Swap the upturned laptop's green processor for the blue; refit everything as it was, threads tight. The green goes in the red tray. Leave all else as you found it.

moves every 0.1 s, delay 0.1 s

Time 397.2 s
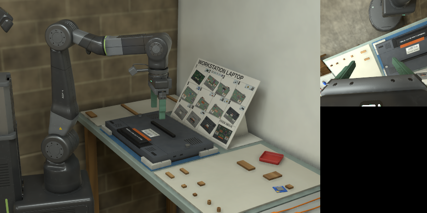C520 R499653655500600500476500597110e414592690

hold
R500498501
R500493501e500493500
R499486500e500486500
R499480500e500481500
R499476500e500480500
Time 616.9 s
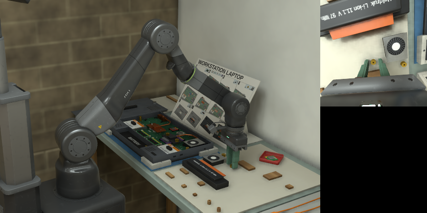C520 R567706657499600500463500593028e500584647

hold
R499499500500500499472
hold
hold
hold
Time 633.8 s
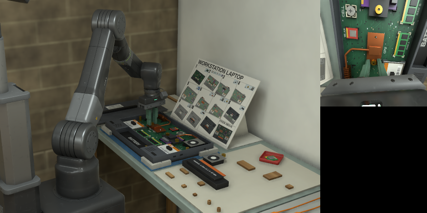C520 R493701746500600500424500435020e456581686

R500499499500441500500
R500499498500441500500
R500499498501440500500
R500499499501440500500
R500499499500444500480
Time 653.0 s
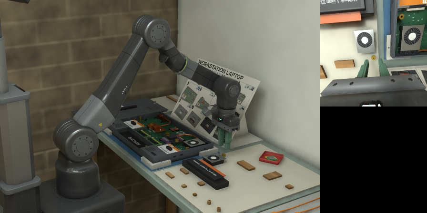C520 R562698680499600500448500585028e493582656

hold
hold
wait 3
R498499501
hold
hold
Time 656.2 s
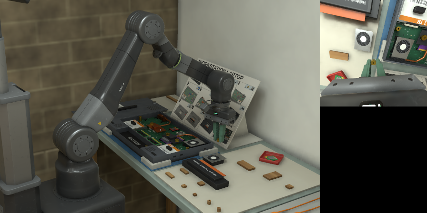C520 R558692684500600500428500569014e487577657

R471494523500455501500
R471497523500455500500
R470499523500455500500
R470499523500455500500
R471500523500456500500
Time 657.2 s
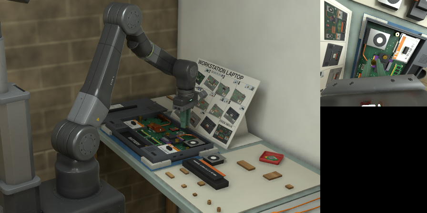C520 R527689710500600499439500421014e469572665

R471499523500456500500
R471500523500455500500
R471502523501456500500
R474502520501460500500
R478503517500466501500
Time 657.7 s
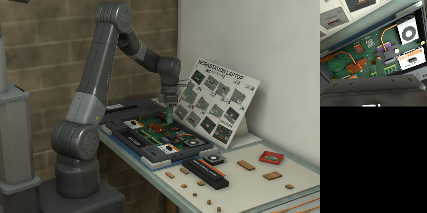C520 R510689724500600500525500403014e461572670

R484504512500475501500
R489504508500484500500
R494505503501491500500
R498505500
R500503499
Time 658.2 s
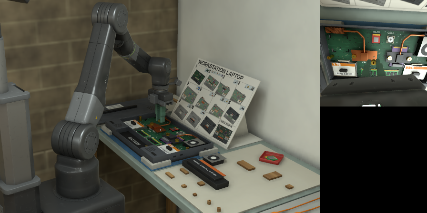C520 R502692731500600500563500422014e458574674

hold
hold
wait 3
R500499498
R500499497
hold
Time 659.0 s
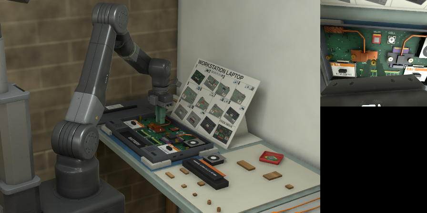C520 R502693730500600500563500422014e458574675

hold
R500500499
hold
R500499499
hold
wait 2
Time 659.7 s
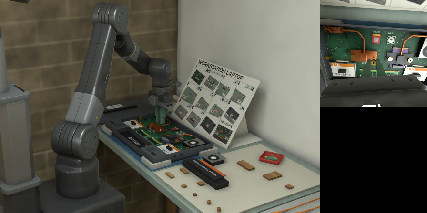C520 R502693730500600500563500422014e458574675

R500508499
R500516498
R500516498
R500512499
R499508499
R499504499
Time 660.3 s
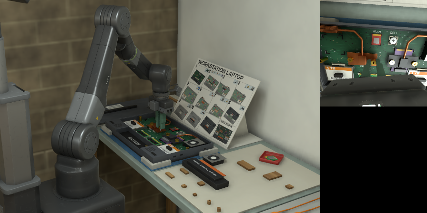C520 R502699730500600500563500422014e460577678

hold
R500500499
hold
hold
R500500499500525500500
R500500499500550500500
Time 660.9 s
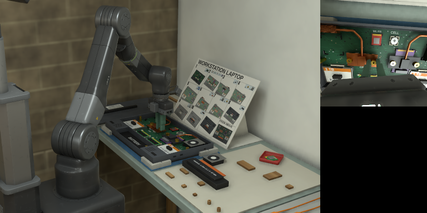C520 R502700730500600500563500422014e460577678

R500500498500559500500
R500500498500560500500
R500500498500560500500
R500500498500560500500
R500500498500560500500
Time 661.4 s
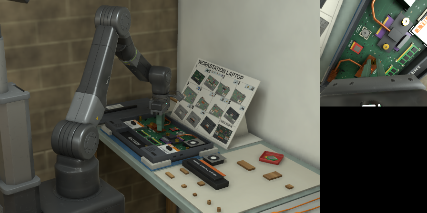C520 R502700730500600501456501410014e460577678

R500500498500560500500
R500500498500560501500
R500500499500560501500
R500500498500560500500
R500500498500560500500
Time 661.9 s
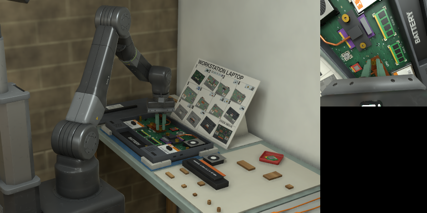C520 R502700730500600500401500490014e460577678

R500500498500560501500
R500500498500560501500
R500500498500560500500
R500500498500560500500
R500500499500560500500
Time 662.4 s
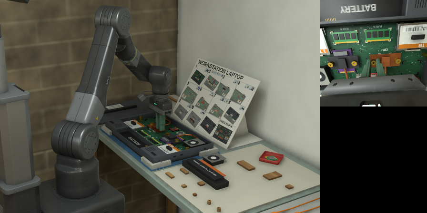C520 R502700730500600500457500590014e460577678

R500500499500560500500
R500500498500560500500
R500500498500560500500
R500500498500560500500
R500500498500560500500
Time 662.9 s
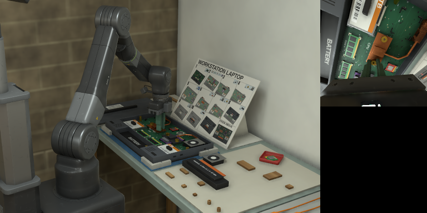C520 R502700730500600500563500578014e460577678

R500500498500560500500
R500500498500556500510
R500500498500535500506
R500500498500513500500
hold
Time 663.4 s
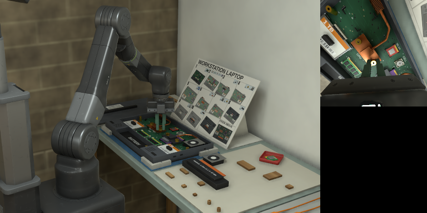C520 R502700730500600500600500502014e460577679

hold
hold
hold
hold
R499499499501495500500
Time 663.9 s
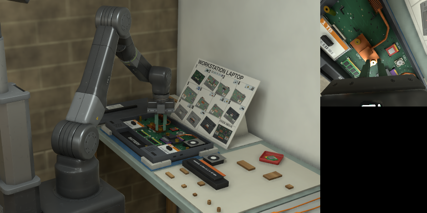C520 R502701730500600500600500502020e460577679

R499498500501475500500
R500498499500453500500
R500498499500442500500
R500499499500440500500
R500499499500440500500
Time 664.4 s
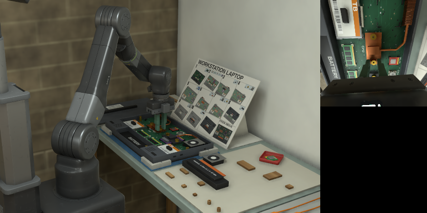C520 R502700730500600500576500566020e460577678

R500500499500440500500
R499499499500440500500
R499499499500440500500
R500499499500440500500
R500500499500440500500
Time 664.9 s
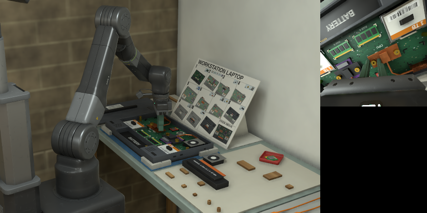C520 R502700730500600500485500599020e460577678

R500499499500440500500
R500499498500440500500
R500499499500441500500
R499500499500441500500
R499499499500440500500
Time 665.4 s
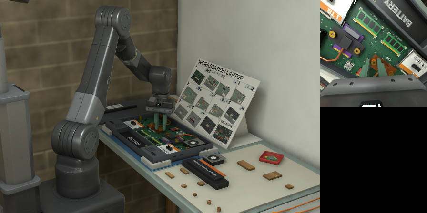C520 R502700730500600500402500519020e460577678

R500499498500440500500
R500499499500440500500
R500500499500440500500
R500499499501440500500
R500499499501440500500
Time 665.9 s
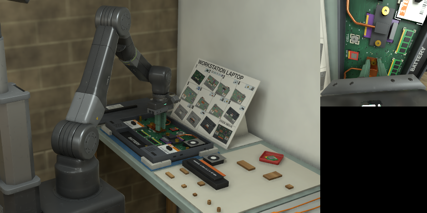C520 R502700730500600500440500420020e460577679

R500499499500440500500
R499499499500440500500
R499499499500440500500
R500499498500444500480
R500500499500465500500
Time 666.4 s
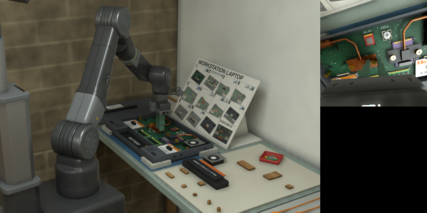C520 R502700730500600500546500411020e460577678

R500500499501487500500
hold
hold
R500499499500501500500
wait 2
R500499499500525500500
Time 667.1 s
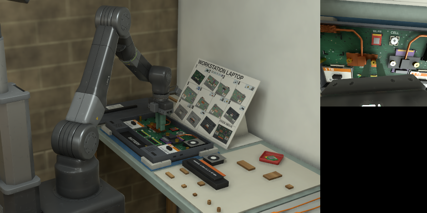C520 R502700730500600500563500422014e460577678

R500500499500550500500
R500500499500559500500
R500499499500559500500
R500499499500560500500
R500499499500560500500
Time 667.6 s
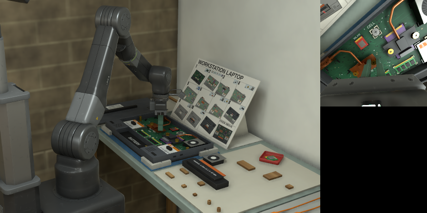C520 R502700730500600500488500401014e460577678

R500499499500560500500
R500499499500560500500
R500499499500560500500
R500499499500560500500
R500499499500560500500
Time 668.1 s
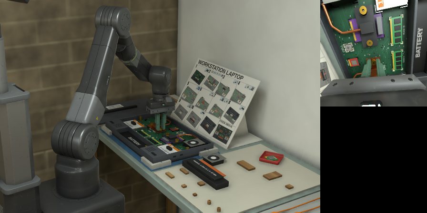C520 R502700730500600500405500468014e460577678

R500499499500560500500
R500499499500560500500
R500499499500560500500
R500499499500560500500
R500499499500560500500
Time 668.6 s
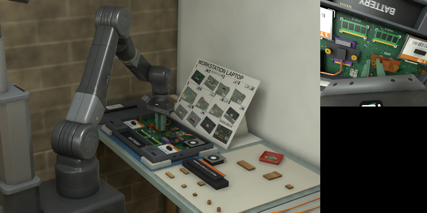C520 R502700730500600500422500563014e460577678

R500500499500560500500
R500500499500560500500
R500500499500560500500
R500499499500560500500
R500500499500560500500
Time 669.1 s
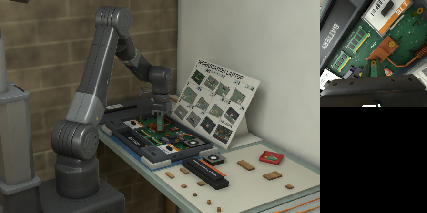C520 R502700730500600500534500594014e460577679

R500500499500560500500
R500500499500560500500
R500499499500556500510
R500499499500535500506
hold
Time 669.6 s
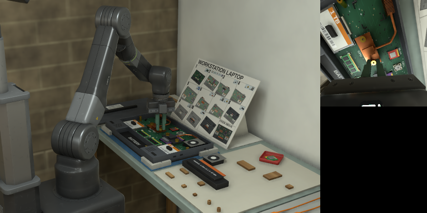C520 R502700730500600500599500513014e460577679

R500499499500502500500
R499500498500496500500
R499500498500475500500
R499499499500452500500
R500499499500442500500
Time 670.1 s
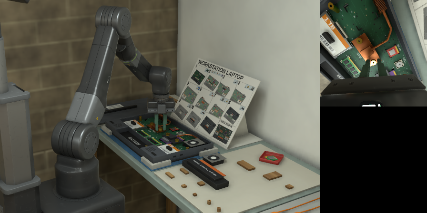C520 R502701730500600500600500509020e460577679

R500499499501441500500
R500499499501440500500
R499499499500440500500
R499499499500440500500
R500499499500440500500
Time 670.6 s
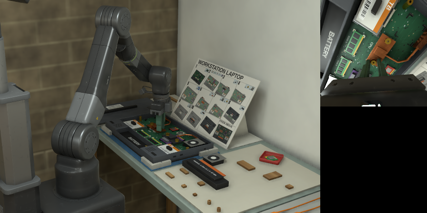C520 R502700730500600500540500592020e460577678

R500499498500440500500
R500500498500440500500
R500500499500440500500
R500499499500440500500
R499499499500440500500
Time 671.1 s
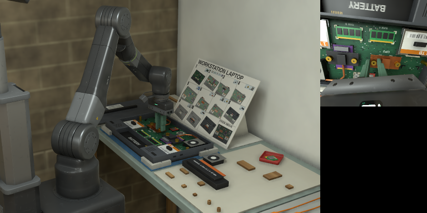C520 R502701730500600500427500568020e460577679

R499499499501440500500
R500499499501440500500
R500499499500440499500
R500499499500440499500
R500499499500440500500
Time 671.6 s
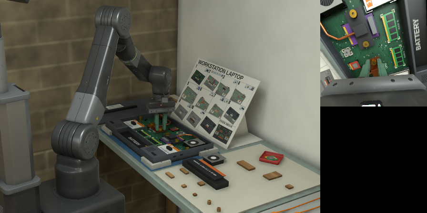C520 R502700730500600500407500463020e460577678

R500499499500441500500
R500500499500440500500
R499499498500440500500
R500499498500440500500
R500499499500440500500
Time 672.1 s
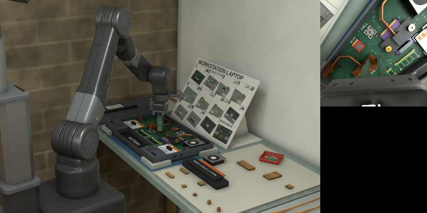C520 R502700730500600500492500400020e460577679

R500499499501444500480
R499499499501465500500
hold
R500499499500498500500
hold
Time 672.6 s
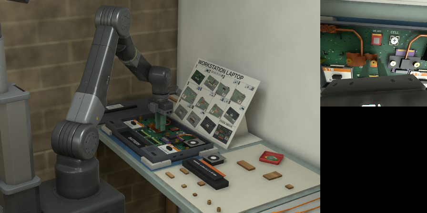C520 R502700730500600500563500422020e460577678

hold
hold
hold
R500500499500525500500
R500500499500550500500
R500500499500559500500
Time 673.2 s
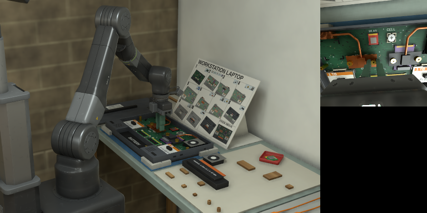C520 R502700730500600500542500409014e460577678

R500500499500560500500
R500499499500560500500
R500499499500560500500
R500499498500560500500
R500499498500560500500
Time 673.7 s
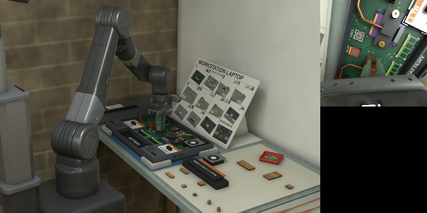C520 R502700730500600500437500422014e460577678

R500499498500560500500
R500499498500560500500
R500499498500560500500
R500500498500560500500
R500499498500560500500
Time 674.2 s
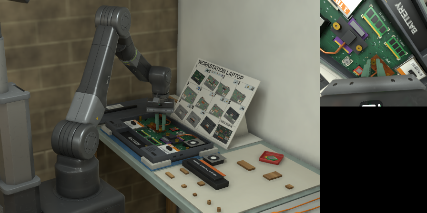C520 R502700730500600500403500523014e460577678

R499499498500560500500
R499499498500560500500
R499500498500560500500
R499500498500560501500
R499500498500560501500
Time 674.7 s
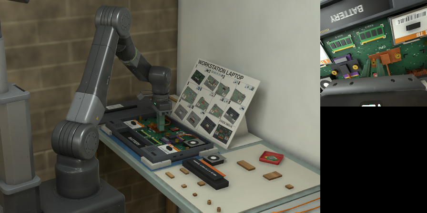C520 R502701730500600500468500595014e460577678

R499500499500560500500
R499500499500560500500
R499500499500560500500
R499500499500560500500
R499500499500560500500
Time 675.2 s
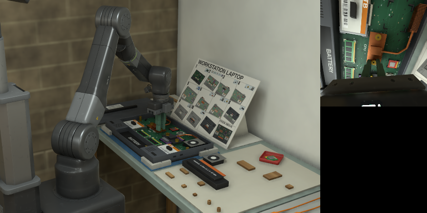C520 R502701730500600500579500562014e460577679

R499500499500556500510
R499499499500535500506
hold
hold
R500499499500500500500
